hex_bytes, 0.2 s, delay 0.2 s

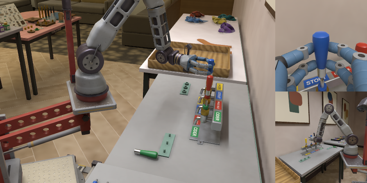R 350 468 1195, 79 5 -60, -61 0 -80, 17, tips 18 -16 145, 18 17 146, -18 14 145, -18 -14 144. Base. Camera 700, 1 45 89, 100 -2 0

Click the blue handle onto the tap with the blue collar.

7897FD8217FC7B97DBFB6800800800800800800800800800800800800800800800
